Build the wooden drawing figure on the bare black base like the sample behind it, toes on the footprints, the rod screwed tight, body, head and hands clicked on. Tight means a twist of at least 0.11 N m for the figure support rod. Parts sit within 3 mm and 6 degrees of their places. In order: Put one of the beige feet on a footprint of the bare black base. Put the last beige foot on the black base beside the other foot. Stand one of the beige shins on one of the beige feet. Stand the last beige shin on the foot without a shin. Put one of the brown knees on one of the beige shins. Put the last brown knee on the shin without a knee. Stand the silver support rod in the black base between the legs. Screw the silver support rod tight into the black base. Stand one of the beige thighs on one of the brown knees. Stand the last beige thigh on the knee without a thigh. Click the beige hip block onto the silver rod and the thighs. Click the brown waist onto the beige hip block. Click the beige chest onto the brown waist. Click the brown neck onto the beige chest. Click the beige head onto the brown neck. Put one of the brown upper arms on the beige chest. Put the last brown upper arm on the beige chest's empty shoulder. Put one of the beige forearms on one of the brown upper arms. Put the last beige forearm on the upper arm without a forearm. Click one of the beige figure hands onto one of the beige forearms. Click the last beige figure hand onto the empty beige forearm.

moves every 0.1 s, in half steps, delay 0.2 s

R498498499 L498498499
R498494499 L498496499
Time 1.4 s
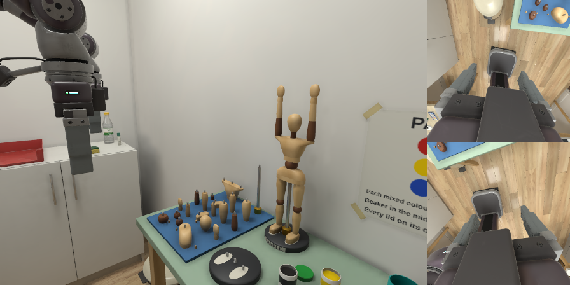C512 R440527347500600500552500415094e389430322 L408524421499600499552500415094e351434404

R498486499e500488500 L498486499e500488500
R498476499e500476500 L498474499e500474500
R498464499e502464501 L498464499e500464500
R498454499e498458499 L498456499e498460499
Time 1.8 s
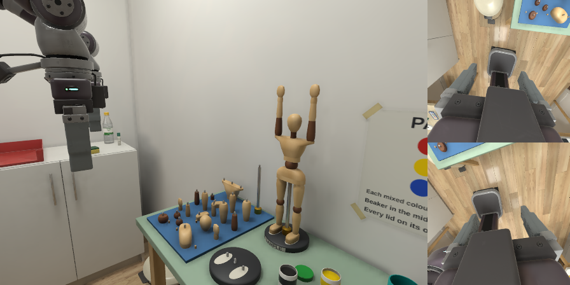C512 R440524347500600500552500415094e389428322 L409521421499600499552500415094e351431404

R497446501e494456498 L498444499e496454498
R497448501e496456498 L496446498e498452499
R496454498e500456500 L496454498e500456500
R498458499e502456501 L498458499e500458500
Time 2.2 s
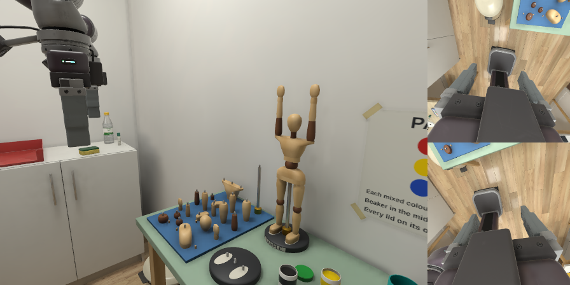C512 R440513347500600500552500415094e389418322 L408510421499600499552500415094e350422404

R498456499e500456500 L500458500e500458500
R498456499e500456500 L498456499e500458500
R498456499e500456500 L498456499e500456500
R498454499e500456500 L498454499e500456500
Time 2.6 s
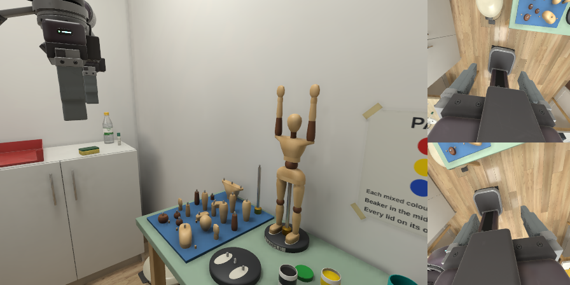C512 R440504347500600500552500415094e389409322 L409501421499600499552500415094e350413403

R498454499e500456500 L497456501e500458500
R498454499e498456499 L497454501e500456500
R498456499e500456500 L498456499e500458500
R498456499e500456500 L496458498e500458500
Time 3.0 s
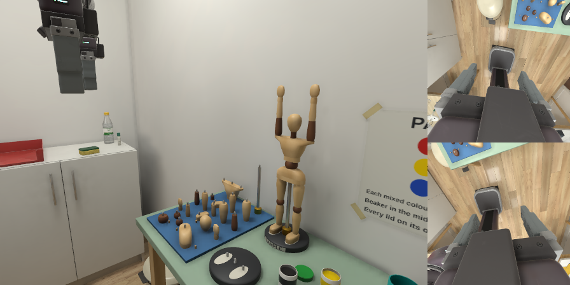C512 R440494347500600500552500415094e389400322 L409491421499600499552500415094e350403404

R496458498e500458500 L498456499e498458499
R496458500e500458500 L498456499e500458500
R497458501e502458501 L498458499e500460500
R498464499e504460502 L498464499e502460501
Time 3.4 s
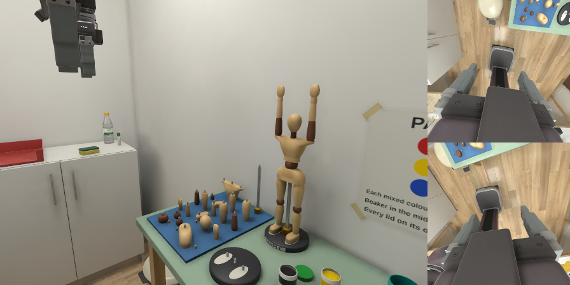C512 R440486347500600500552500415094e389391322 L409483421499600499552500415094e350394404

R498474499e506466502 L498474499e504466502
R498486499e504482502
hold
hold
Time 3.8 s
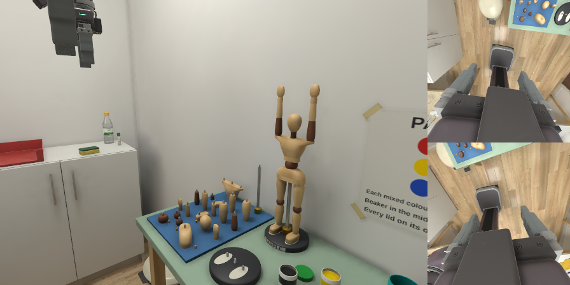C512 R440481347500600500552500415094e390384322 L409478421499600499552500415094e351387404

hold
hold
hold
B504501501
B513504503
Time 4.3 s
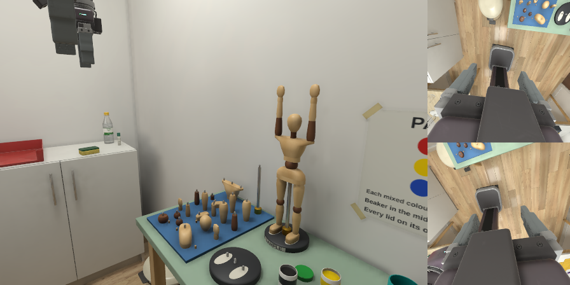C512 R440481347500600500552500415094e389384322 L409478421499600499552500415094e351388404

L499498502 B525509506
B537513508
B547516510
B554518512
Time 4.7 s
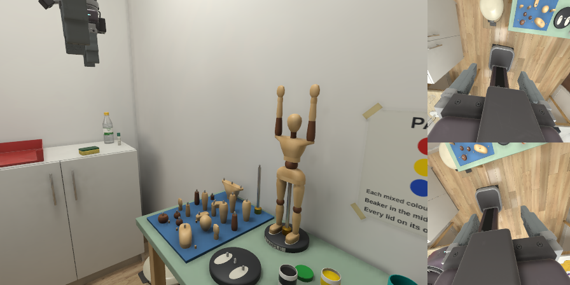C512 R447480358500600501554501416094e396384331 L414477431500600500554500416094e357388412

B559520514
B561520514
B560520514
B557519513
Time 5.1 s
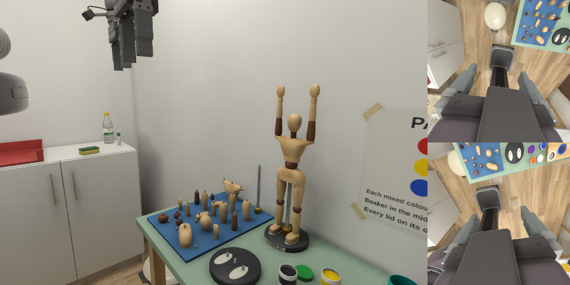C512 R463481381500600500557500418094e413384353 L427478453499600499557500418094e370388432

B551518512
B544515510
B534512508
B523508505
